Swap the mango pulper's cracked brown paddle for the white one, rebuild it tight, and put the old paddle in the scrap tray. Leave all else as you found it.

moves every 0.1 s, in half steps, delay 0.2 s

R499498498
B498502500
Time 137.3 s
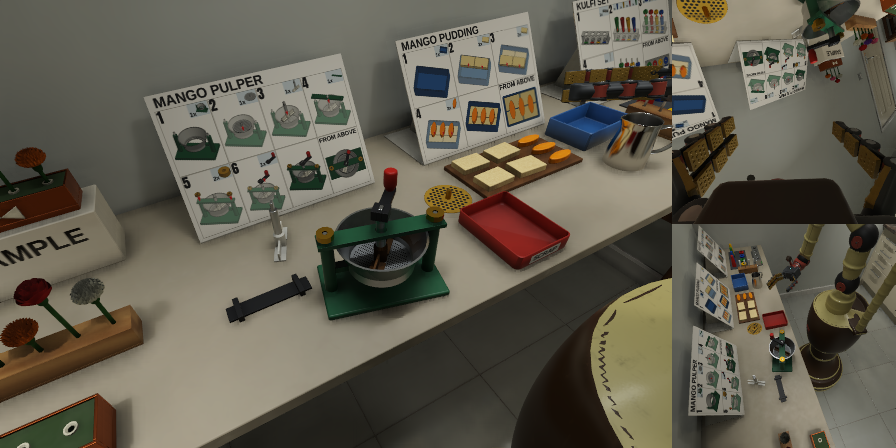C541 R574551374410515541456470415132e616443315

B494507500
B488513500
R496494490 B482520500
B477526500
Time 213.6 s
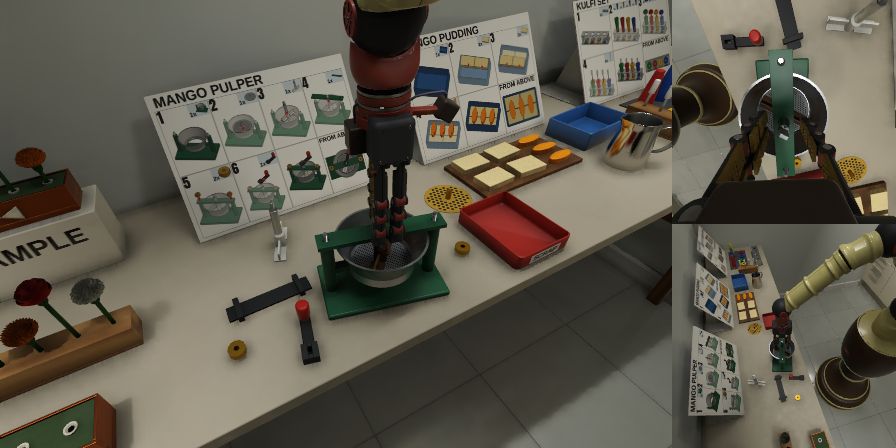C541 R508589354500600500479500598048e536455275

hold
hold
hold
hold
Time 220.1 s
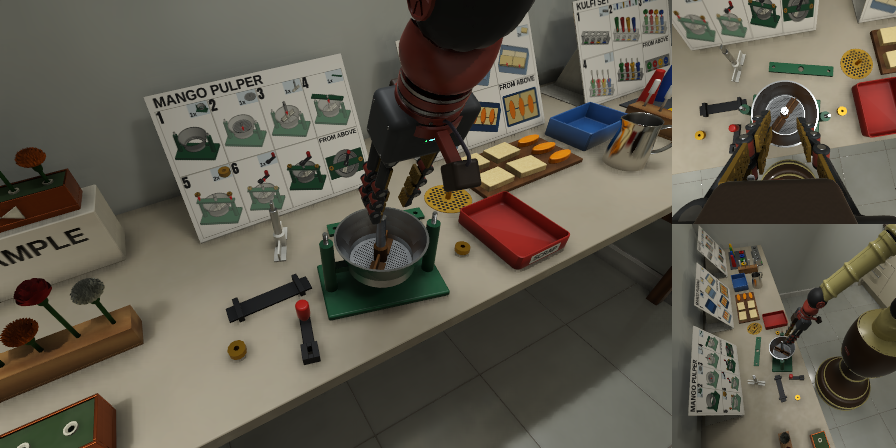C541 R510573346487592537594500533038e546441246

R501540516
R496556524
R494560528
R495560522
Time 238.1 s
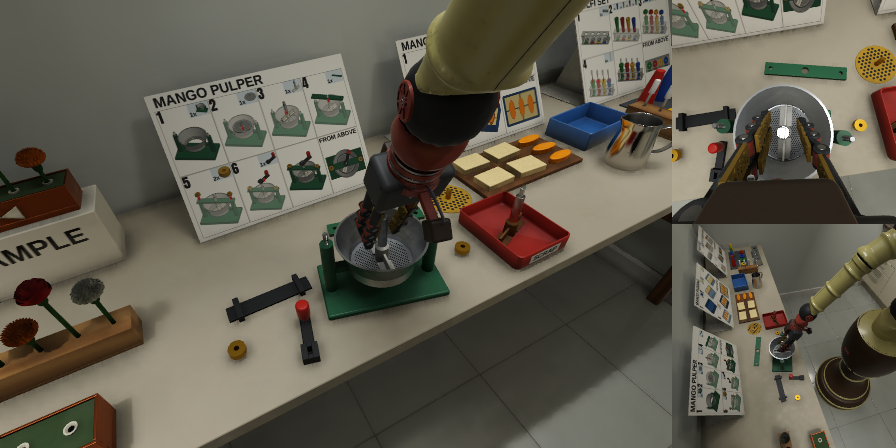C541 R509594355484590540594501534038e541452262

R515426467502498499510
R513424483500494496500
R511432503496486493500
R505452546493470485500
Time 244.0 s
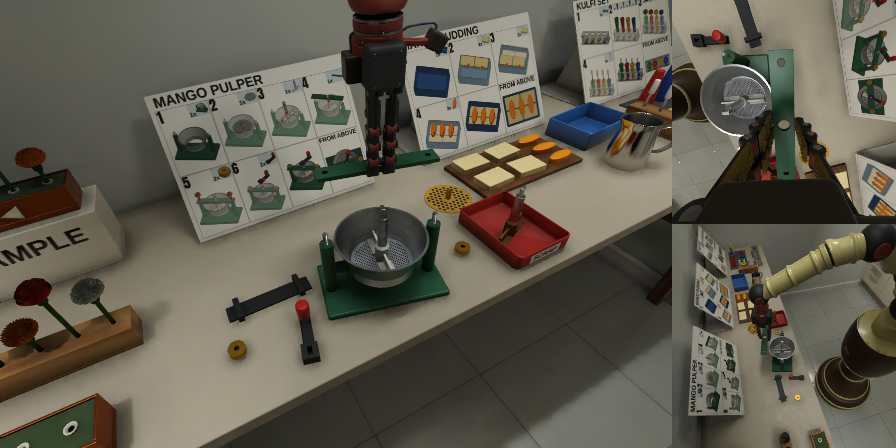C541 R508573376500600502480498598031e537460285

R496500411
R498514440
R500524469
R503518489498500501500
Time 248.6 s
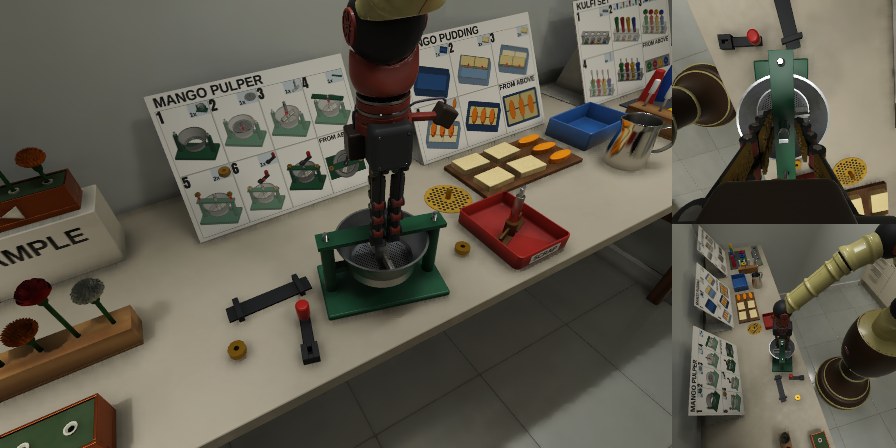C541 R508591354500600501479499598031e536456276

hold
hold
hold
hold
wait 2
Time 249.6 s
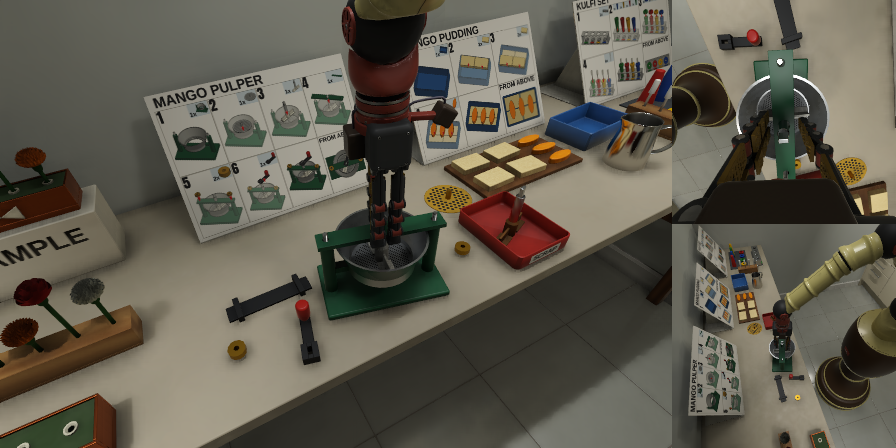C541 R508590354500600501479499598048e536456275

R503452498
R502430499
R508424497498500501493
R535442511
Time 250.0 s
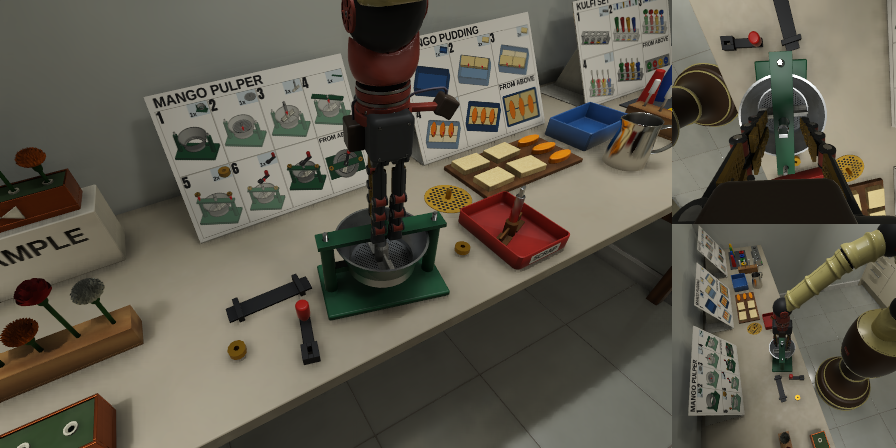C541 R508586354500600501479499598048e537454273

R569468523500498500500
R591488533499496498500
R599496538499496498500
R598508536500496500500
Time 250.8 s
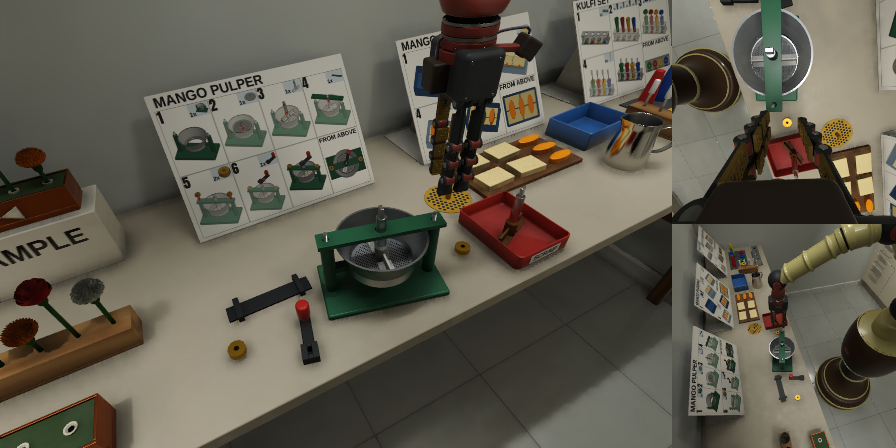C541 R535576365499600500475500597041e549452275

R531596512502496499500
R522592505
R517582501502498499500
R512562500
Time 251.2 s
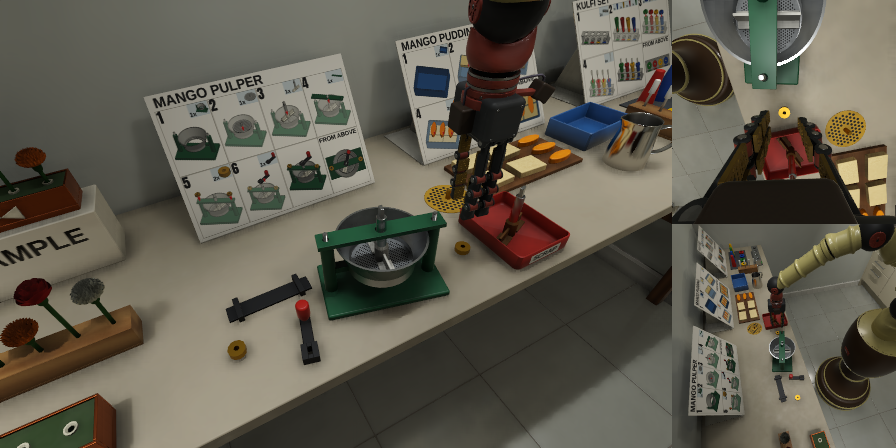C541 R546595369499600499472500596041e553461286

R507542500502498499500
R502518499
hold
hold
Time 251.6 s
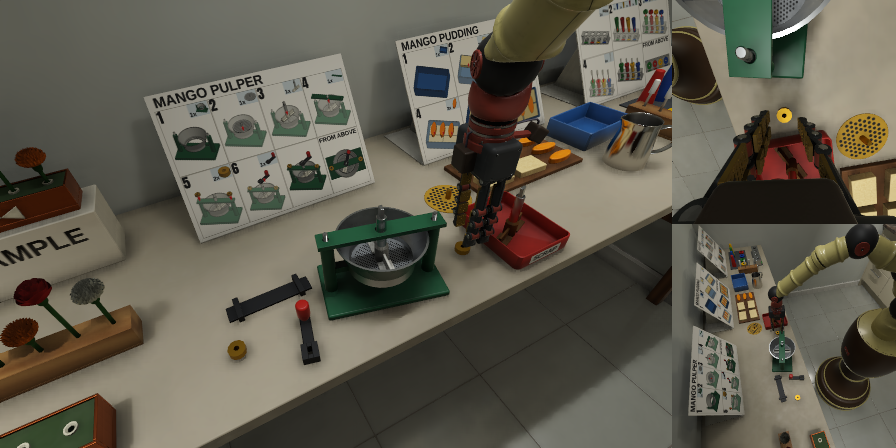C541 R549609370500600500471500596041e554469292

hold
R499498498
hold
R499498498
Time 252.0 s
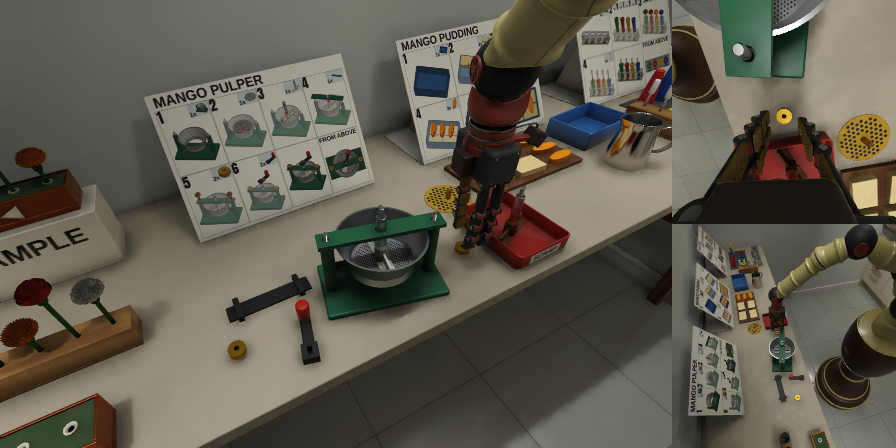C541 R549610370500600500471500596041e554469292

hold
R498496497
hold
hold
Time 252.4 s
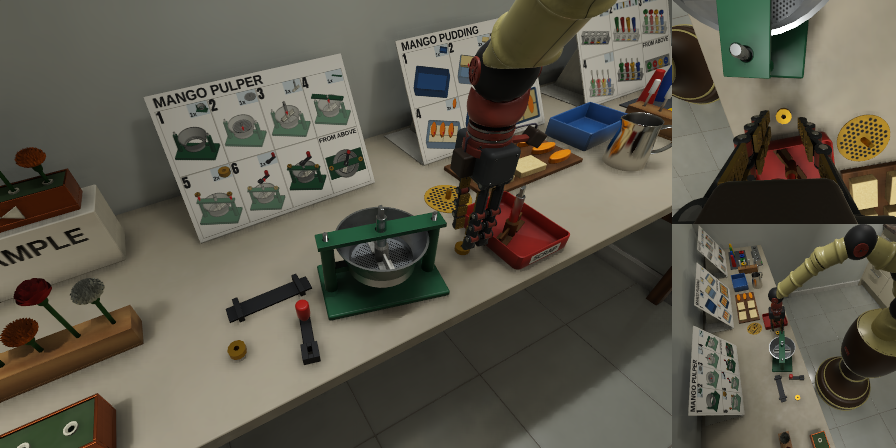C541 R549610370500600500471500596041e554470292

hold
R498506497500514500500
R496516498500526500500
R496528498500524500500
R499532498502518499500
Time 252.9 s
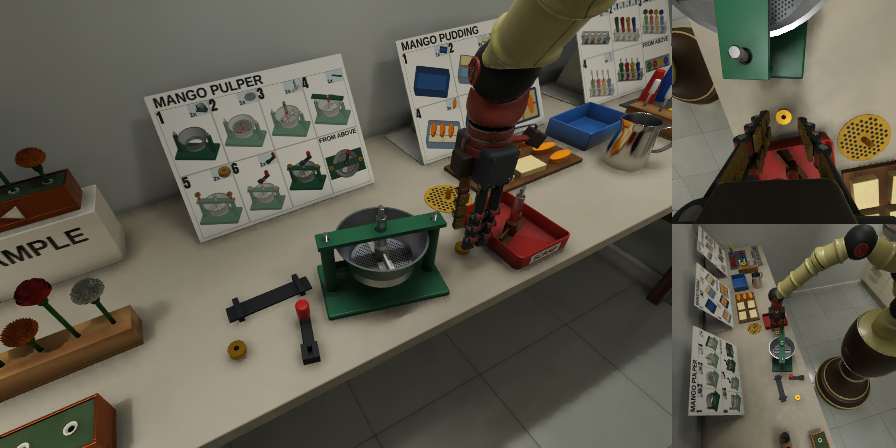C541 R548611370500600500475500597041e553470293

R501528497
R499518498500502500476
R499508498
hold
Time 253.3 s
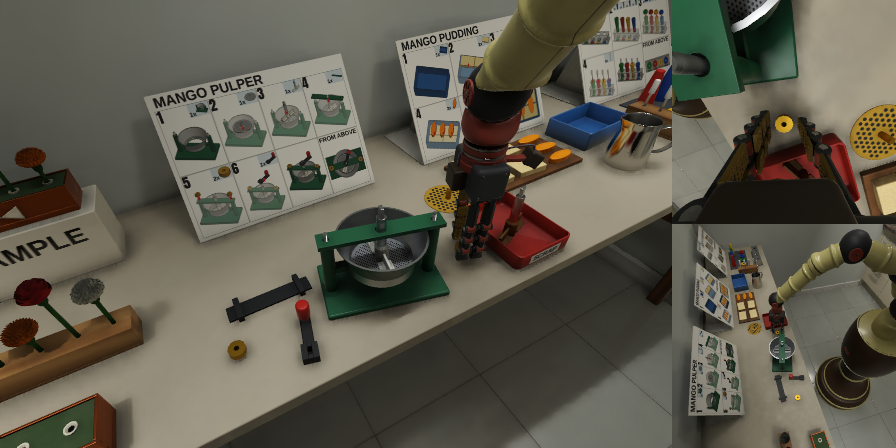C541 R548618370500600500488500599041e553474295

hold
hold
hold
hold
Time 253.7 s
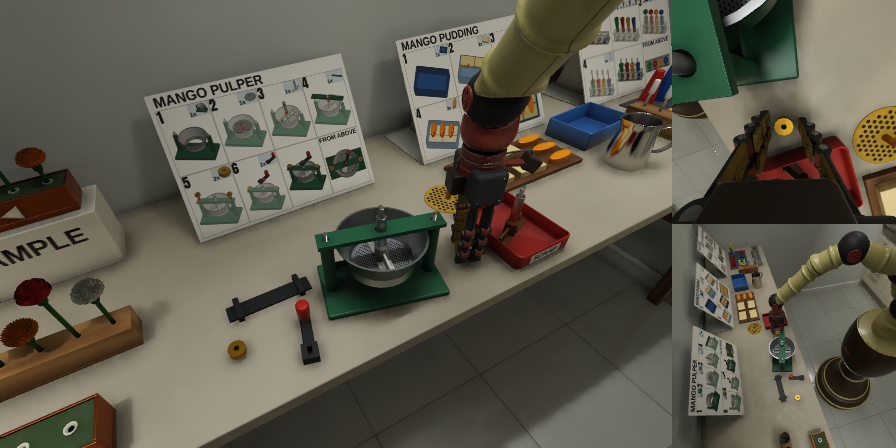C541 R548619370500600500488500599040e553475296

hold
hold
hold
R501496497500500500490
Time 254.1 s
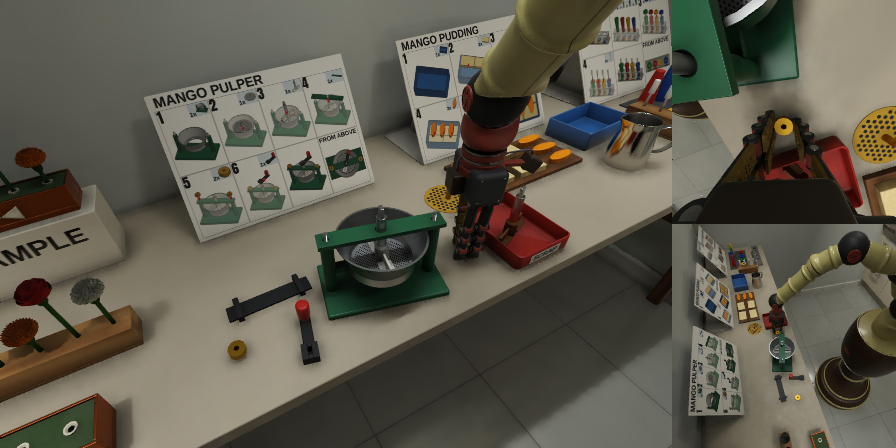C541 R548619370500600500488500599025e553475296

hold
hold
hold
hold
hold
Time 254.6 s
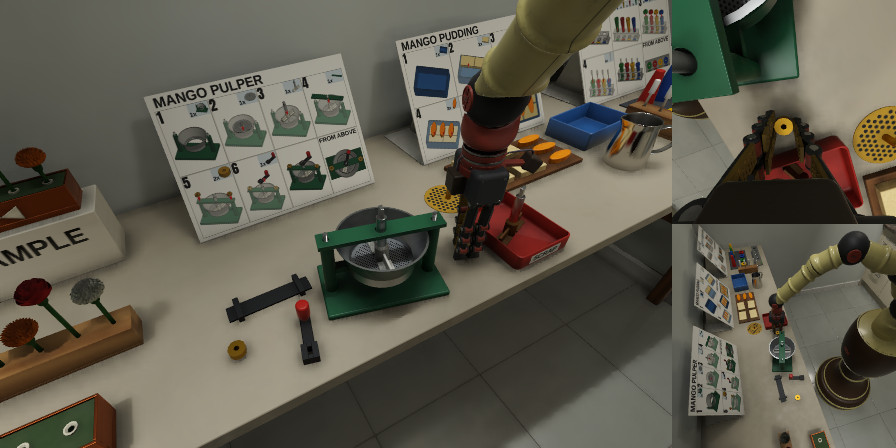C541 R548619370500600500488500599025e553475296

R498472497
R498446497502498499500
R492418495502486499500
R487406487500470500500
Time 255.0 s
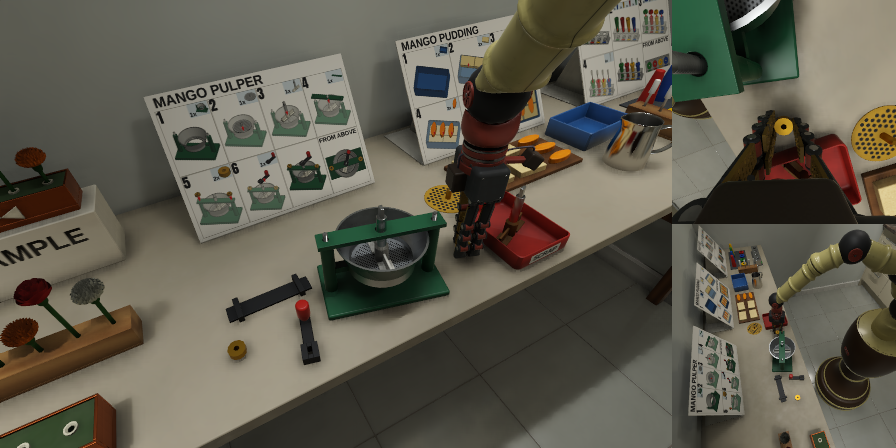C541 R548616370500600500488500599025e553474295

R482396486498458501500
R477392486497452499500
R473394484497440499500
R470406481500428500500
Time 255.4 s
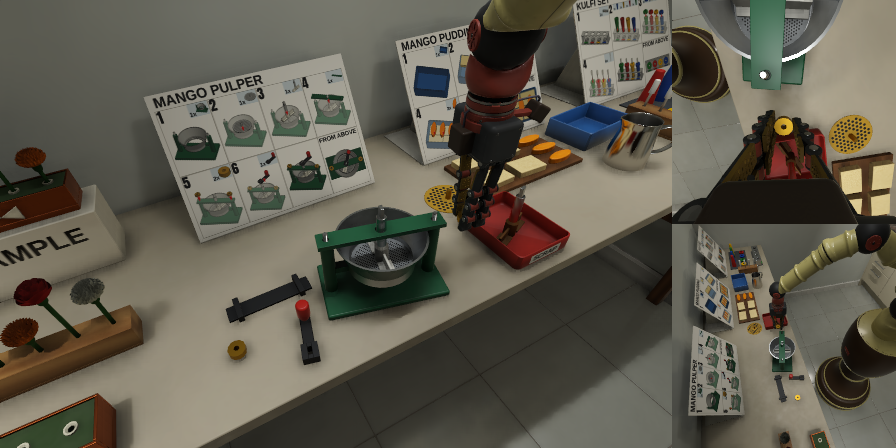C541 R545596368500600501464499593025e552462286

R466434479500416500500
R464466475497410499500
R458488474497418499500
R455500474500432500500
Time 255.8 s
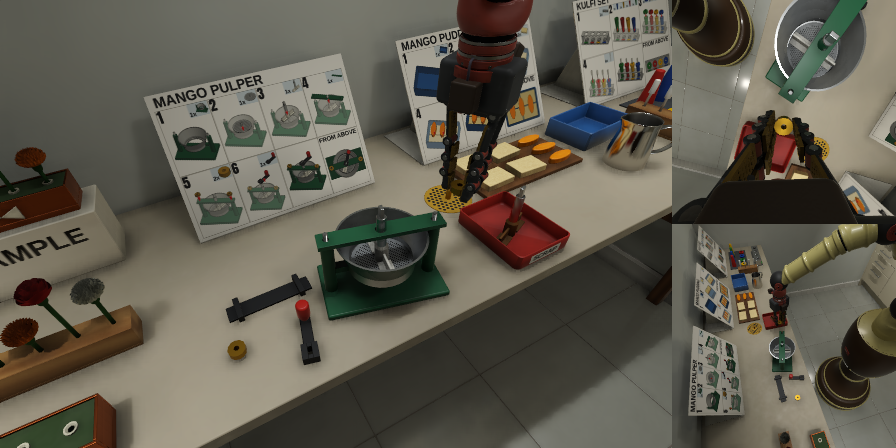C541 R538579364500600501420500560025e550453276

R466514476500454500500
R480522482500476500500
R490516492
hold
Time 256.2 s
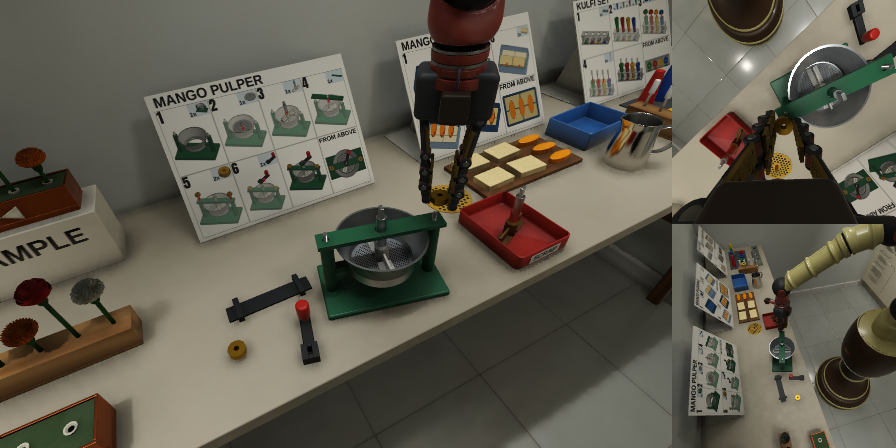C541 R530581359501600500402501520025e547452273

hold
hold
hold
hold
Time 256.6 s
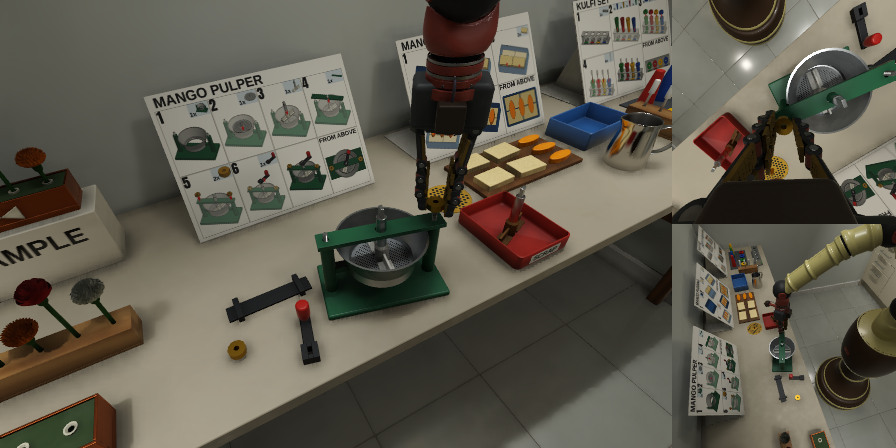C541 R529583358500600500402500518025e546452274

R502500496
R502506496
R502508496
R502508496
R501508497
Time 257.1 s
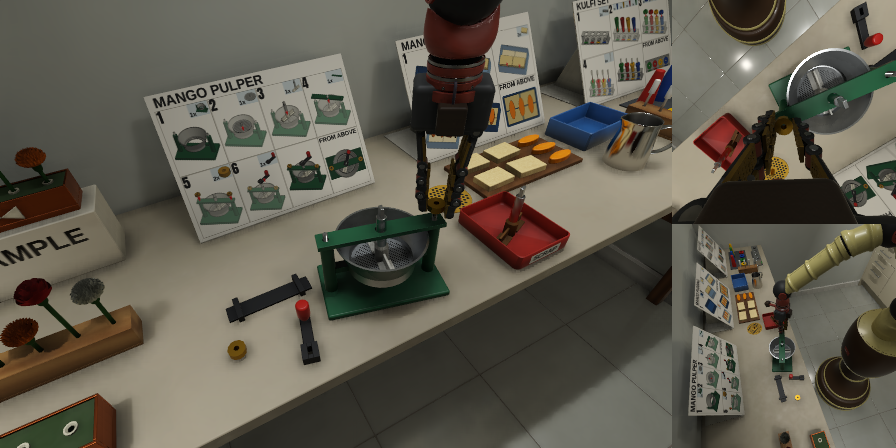C541 R530584358500600500402500518025e546453274

R501508497
R501508497
R502506499
R501504497
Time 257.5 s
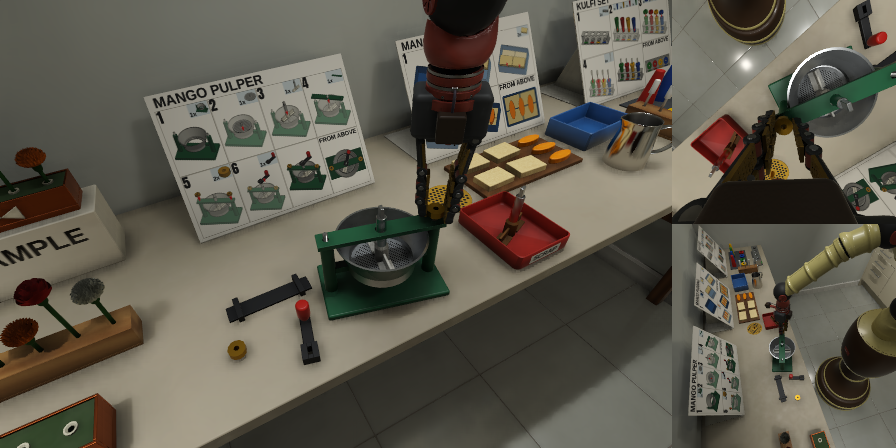C541 R530586358500600500402500518025e546454275

hold
hold
R501500497499548503504
R501500497499596503500
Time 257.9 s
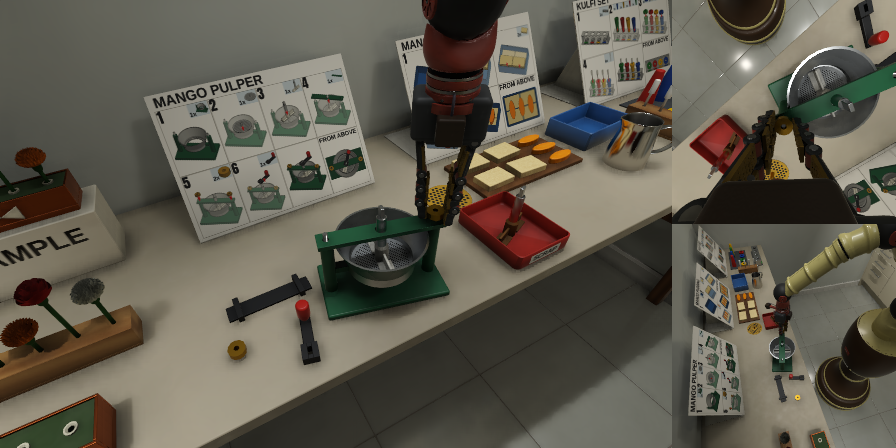C541 R530587358500600500402500518025e546454276

R501498497501614502500
R502498496501616502500
R502498496499616503500
R502498496499616503500
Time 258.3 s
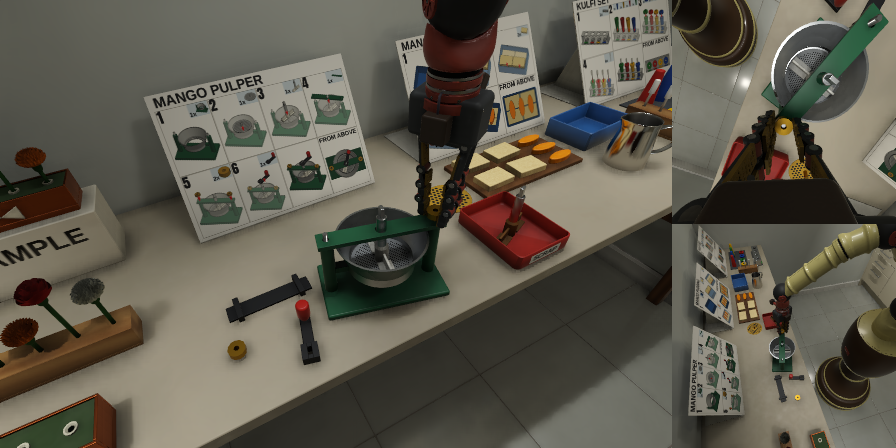C541 R530587358500600500426500568025e546454275

R502498496500616500500
R502498496500616500500
R502498496498616501500
R501498494499616503500
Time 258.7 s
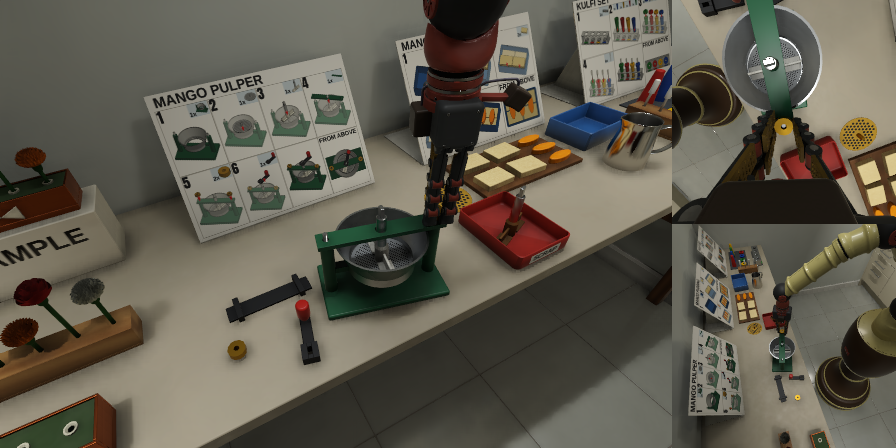C541 R530587358500600500505500600025e546454275

R501498494501616502500
R501500494498616501500
R501500494498616501500
R501500494498616501500
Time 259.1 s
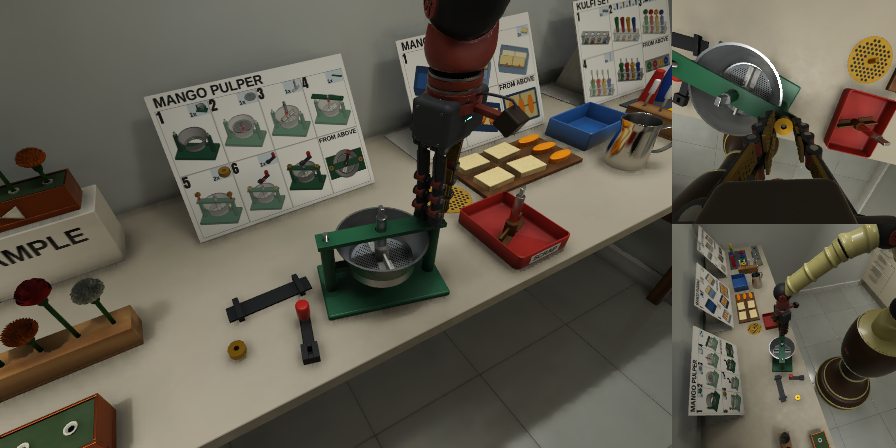C541 R530587359500600501580499561025e546454275

R500500493499616503500
R500500493499616503500
R500498493499616503500
R499498494499616503500
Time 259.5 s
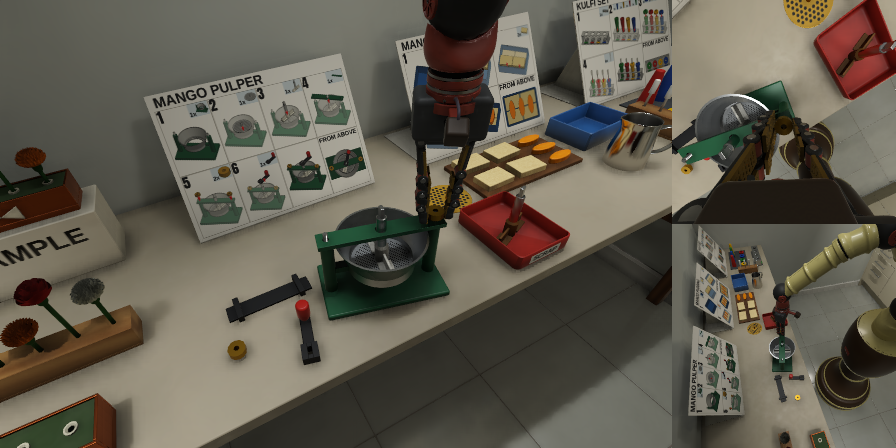C541 R530587358500600501598500478025e546454275

R499498494499616503500
R499498494499616503500
R500498496499616503500
R500498496500616500500
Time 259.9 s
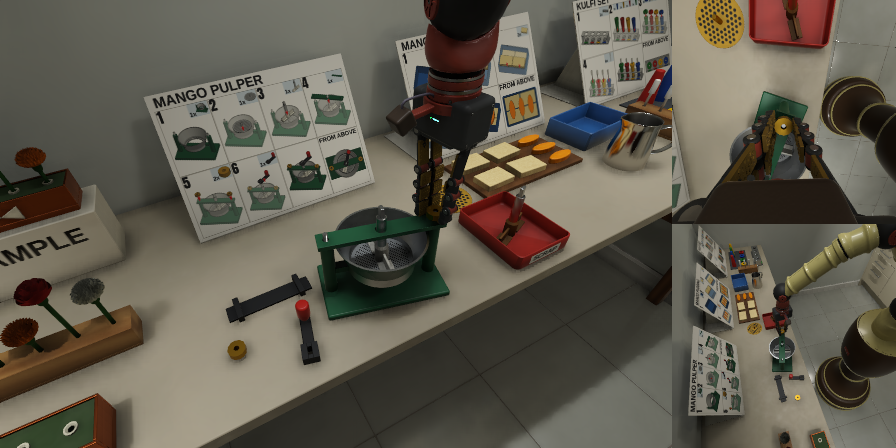C541 R530587358500600500546500411025e546454275

R498498497500616500500
R498498497501614502500
R498498497501614502500
R499500498499608503514
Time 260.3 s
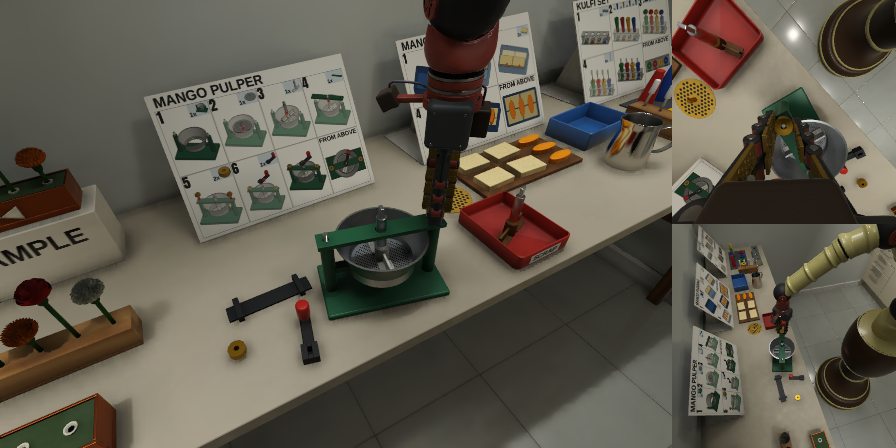C541 R530587358500600500461500408025e546454275

R501500497498568501509
R501500497500524500500
hold
hold
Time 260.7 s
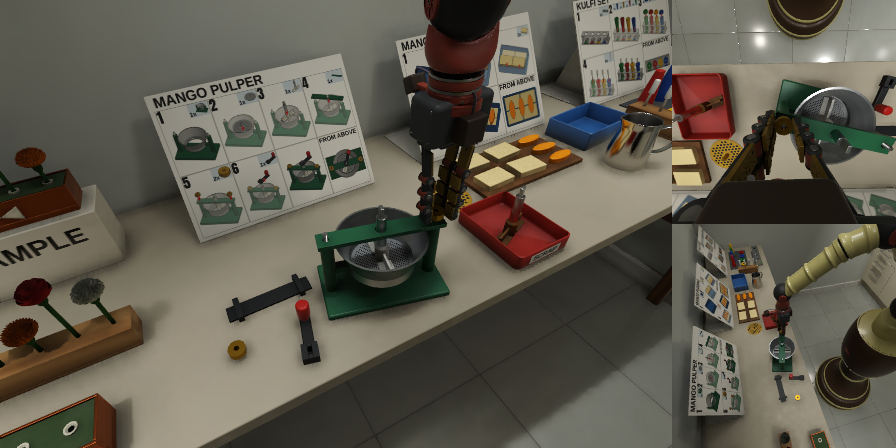C541 R530587358500600500410500456025e546454276

hold
R501494497500492500500
R501494497500450500500
R502496499500406500500
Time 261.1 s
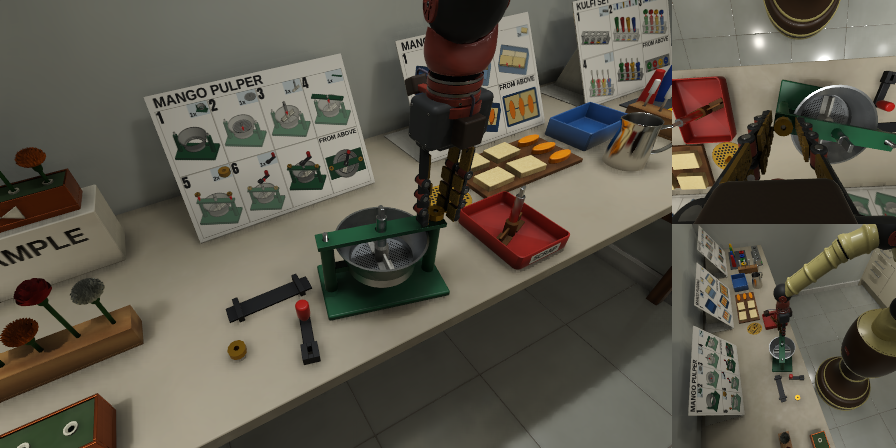C541 R530588358500600500410500457034e546454276

R502496499500386500500
R501496497500382500500
R501496497500382500500
R501496497500382500500
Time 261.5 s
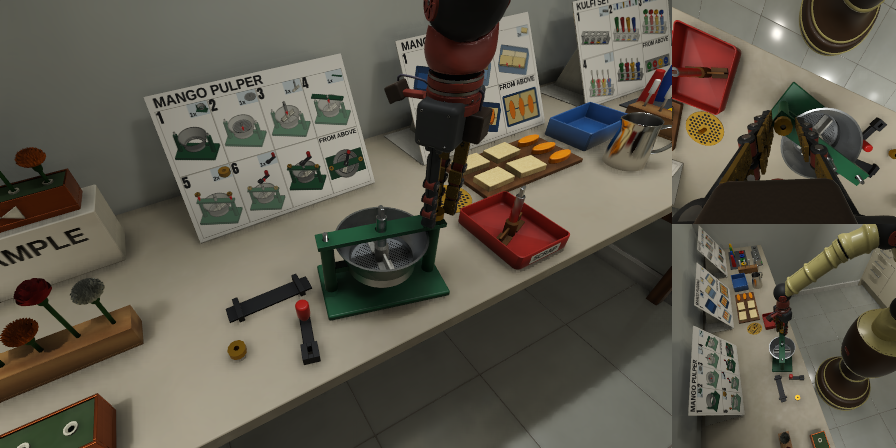C541 R530588358500600500448500415034e546454276

R502496499502382499500
R502496499502382499500
R501496497500382500500
R499496498499382498500
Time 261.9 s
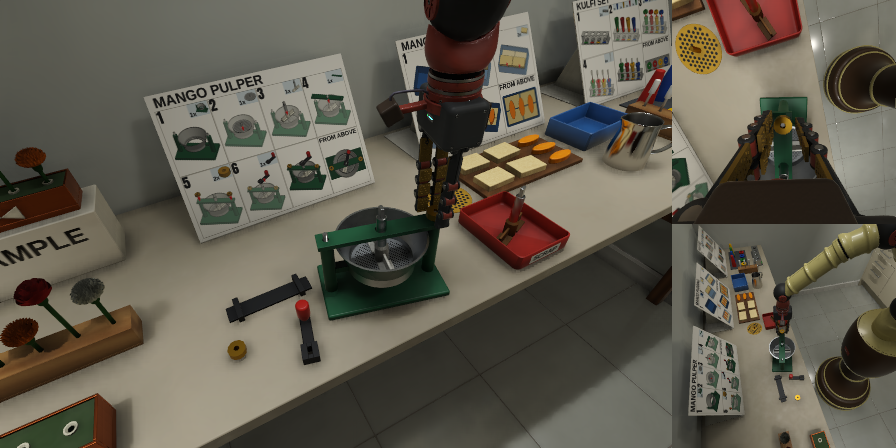C541 R530587358500600500533500406034e546454275

R502498499499382498500
R502498499500382500500
R502496499500382500500
R501496497502382499500
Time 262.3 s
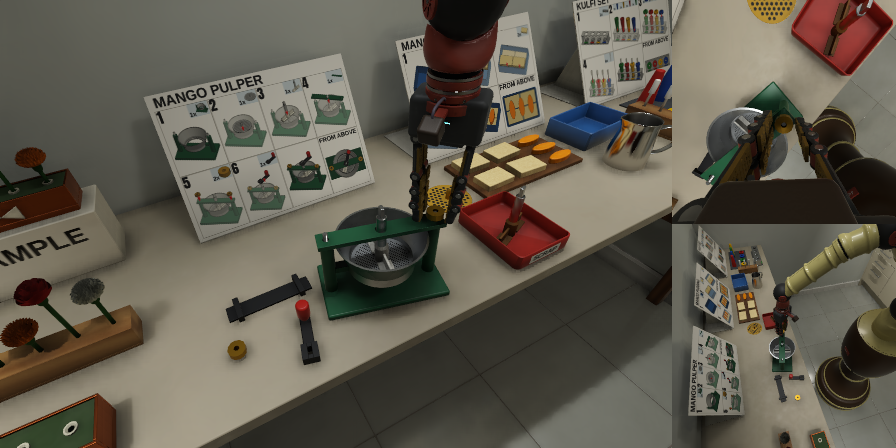C541 R530587358500600500594500467034e546454276

R501496497502382499500
R501496497500382500500
R502496499500382500500
R502496499500382500500
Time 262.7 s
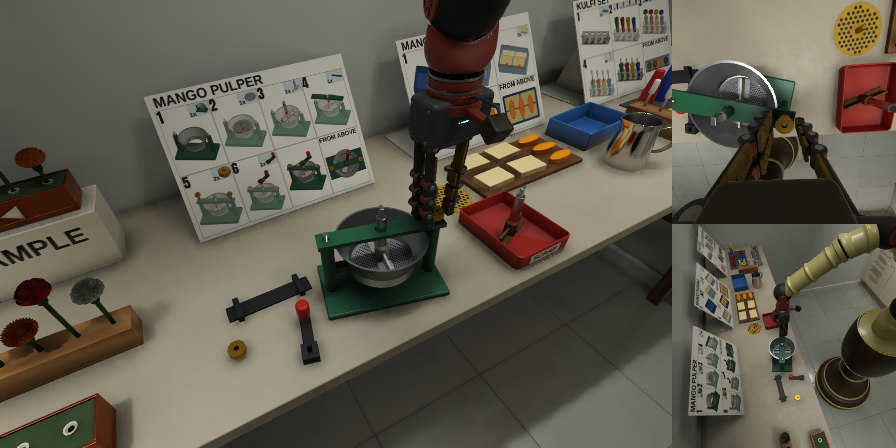C541 R530587358500600500585500552034e546454275

R501496497502382499500
R501496497502382499496
R501496497502382499500
R502496499500390500488
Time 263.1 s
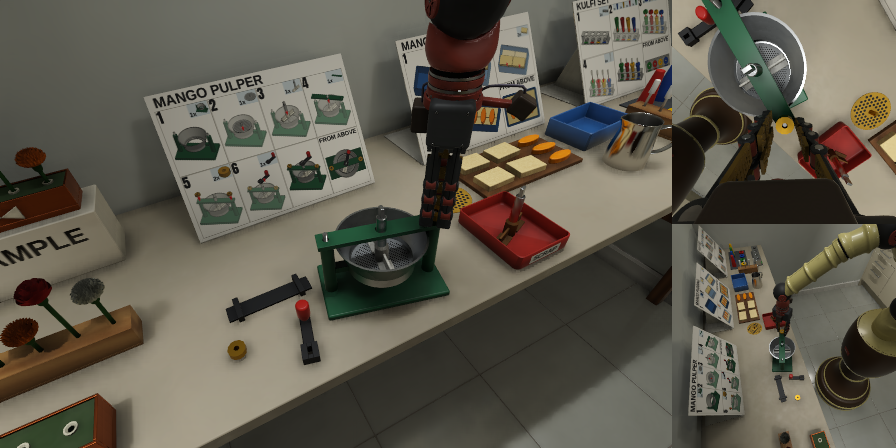C541 R530587358500600500513500599034e546454275

R502498499499432498500
R501498497500476500500
hold
hold
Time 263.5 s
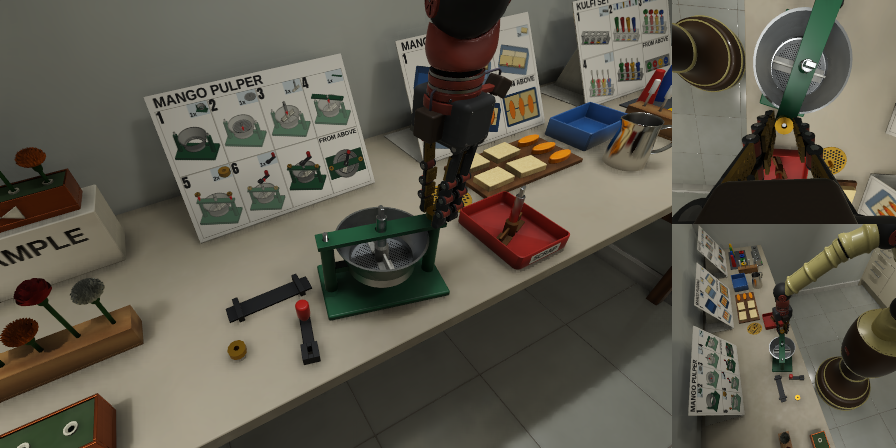C541 R530587358500600500443500582026e546454275

R500498496500502500495
hold
hold
R500498496500550500500
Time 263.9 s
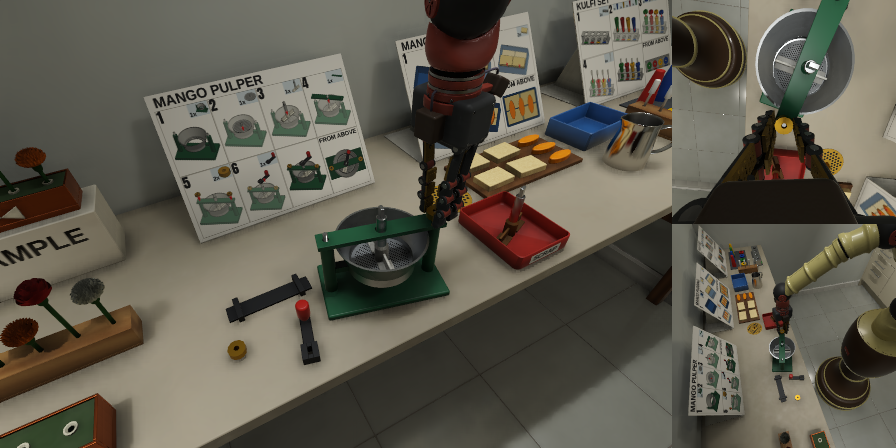C541 R530587358500600500442500581025e546454275

R500498496500600500500
R500498496498618501500
R500498496498620501500
R501498494498620501500
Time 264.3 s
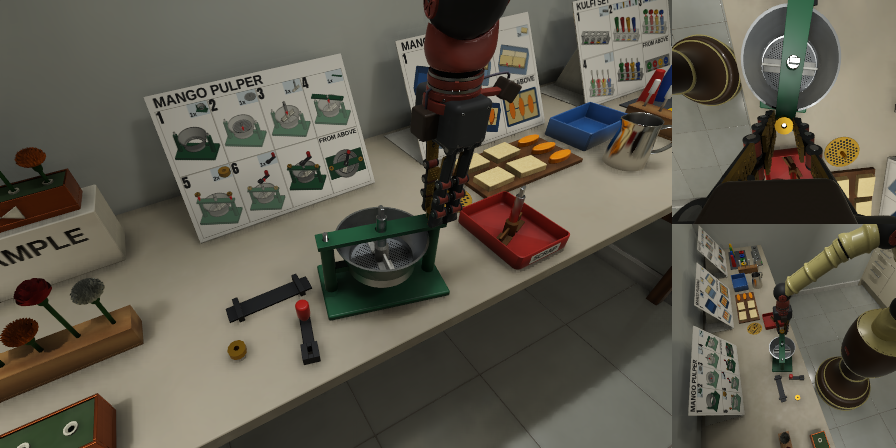C541 R530587358500600501474499597025e546454275

R501498494501620502500
R501498494501620502500
R500498496498620501500
R500498496498620501500
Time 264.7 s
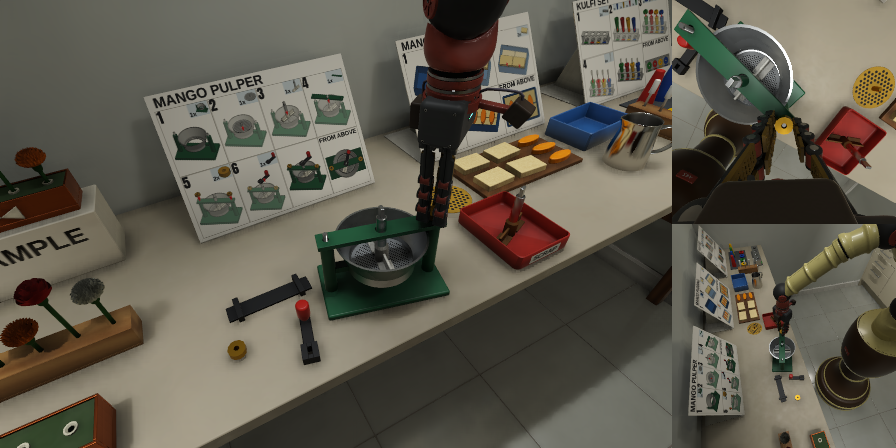C541 R530587358500600501558499581025e546454275

R501498494499620503500
R501498494499620503500
R501498494499620503500
R500498496498620501500
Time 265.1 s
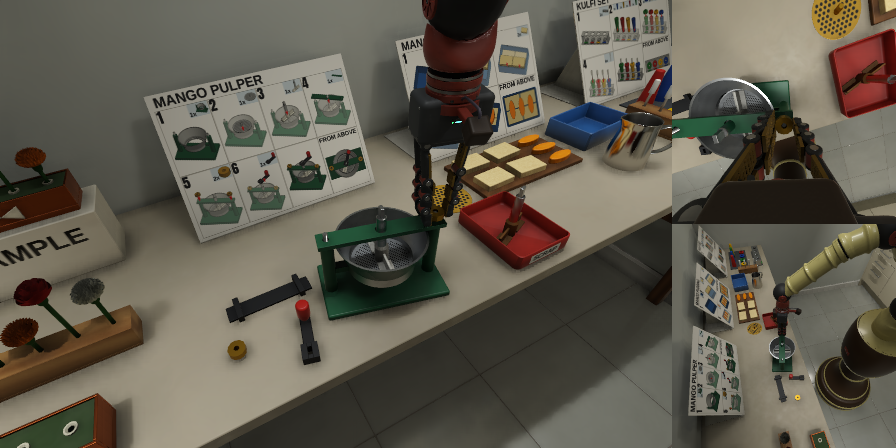C541 R530587358500600501600500506025e546454275

R500498496499620503500
R500498496499620503500
R500498496499620503500
R500498496500620500500
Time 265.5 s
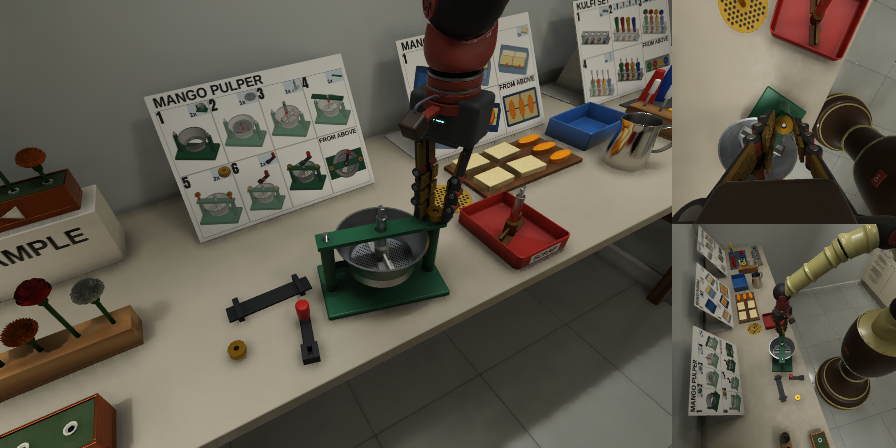C541 R530587358500600500567500426025e546454275

R500498496500620500500
R500498496501620502500
R500498496501620502500
R500498496499620503500
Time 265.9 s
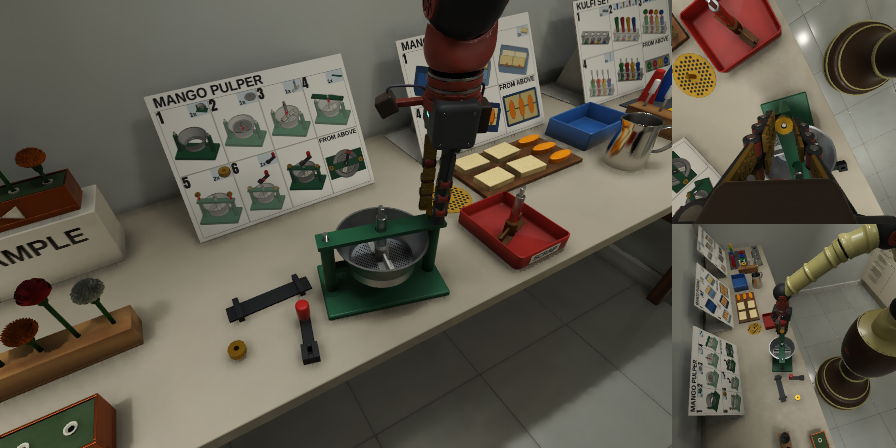C541 R530587358500600500485500401025e546454275

R500498496498612501515
R500498496498570501509
R500498496500526500500
hold
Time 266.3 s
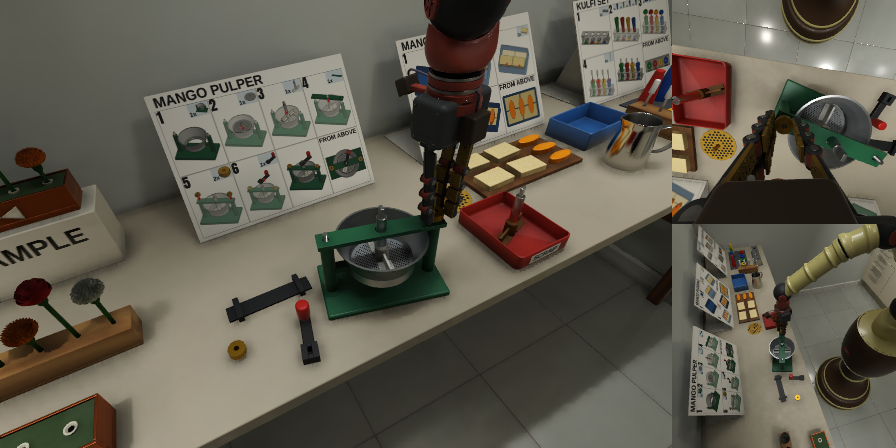C541 R530587358500600500415500447025e546454275

hold
hold
R502496499498492501500
R502496499500450500500
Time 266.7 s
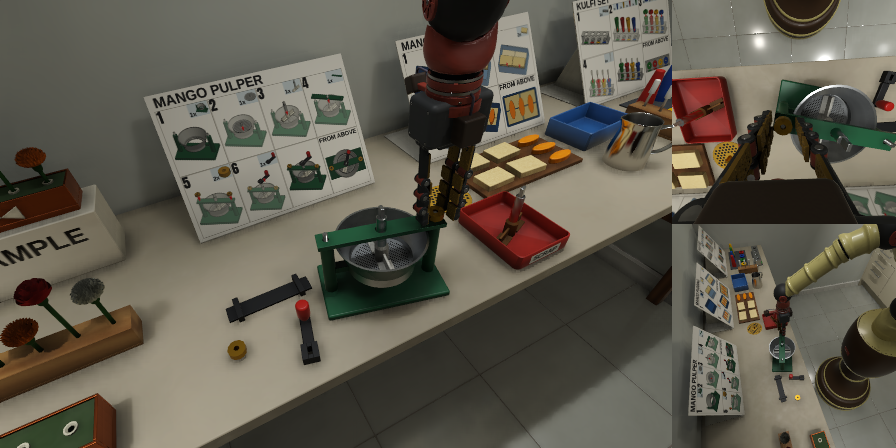C541 R530587358500600500409501457035e546454275

R502496499500406500500
R501498497500386500500
R501498497500382500500
R501498497500382500500
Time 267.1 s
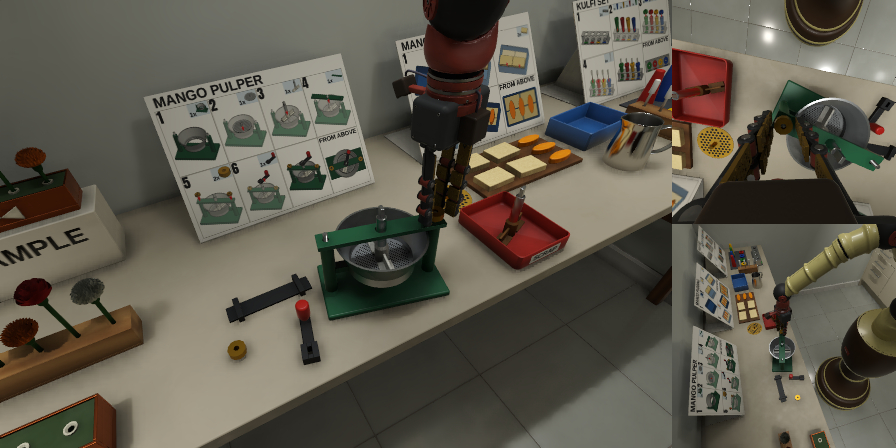C541 R530587358500600500431500428034e546454275

R501496497500382500500
R502496499502382499500
R502496499502382499500
R501496497500382500500
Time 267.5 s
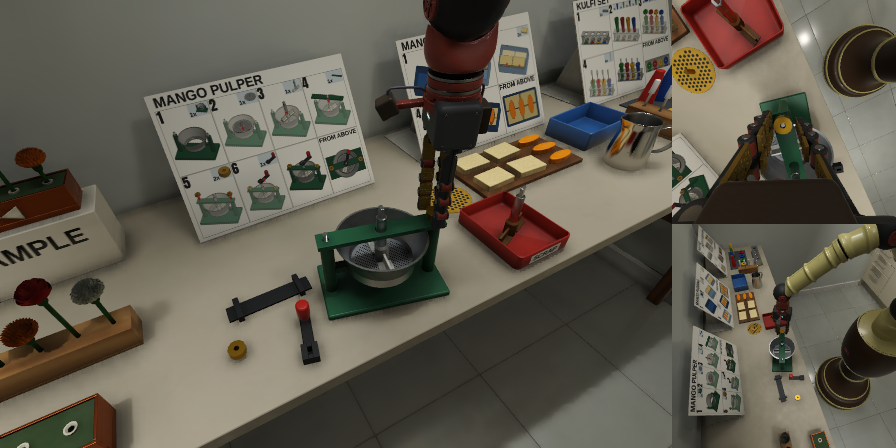C541 R530587358500600500512500401034e546454276

R501496497500382500500
R502498499500382500500
R502498499499382498500
R501496497501382497500
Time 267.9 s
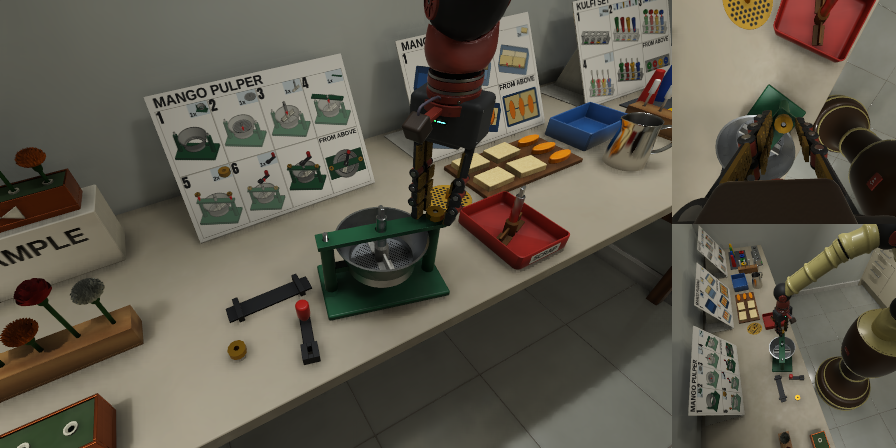C541 R530587358500600500585500447034e546454275

R501496497502382499500
R501496497500382500500
R502496499500382500500
R502498499500382500500
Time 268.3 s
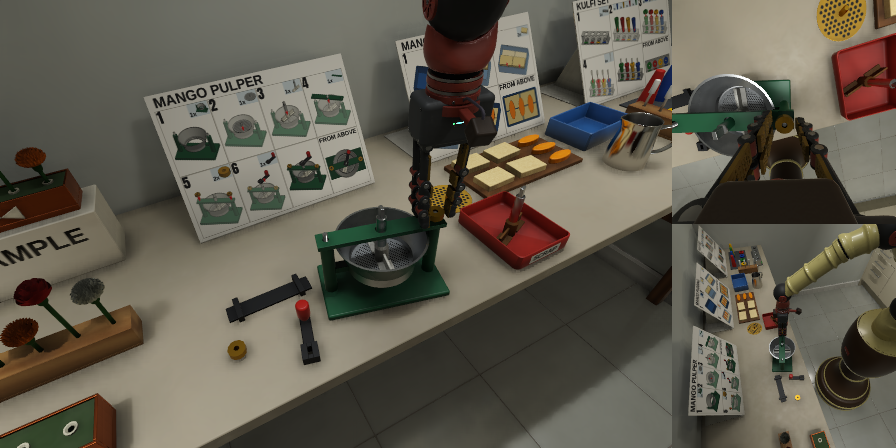C541 R530587358500600500595500532034e546454275

R501498497500382500500
R501496497502382499500
R502496499502382499495
R501496497502382499500
